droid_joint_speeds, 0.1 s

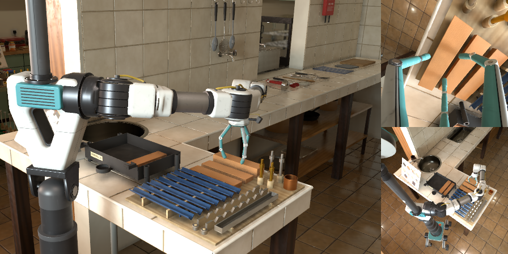R joints 77 61 -80 58 -95 85 27, 590 -513 65, 0 0 -100, -87 49 0, 86, tips 0 -49 200, 43 25 200, -43 25 200. Torso joints 465. Base. Camera -1115 -669 743, 93 20 -31, 21 -98 2

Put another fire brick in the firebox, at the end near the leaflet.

[-0.06, -0.03, 0.00, -0.03, 0.00, -0.06, -0.01, 0.51, 0.000, 0.000, 0.000, 0.000, 0.000, 0.000, 0.000, 0.000, 0.000, 0.000, 0.000, 0.000, 0.00]
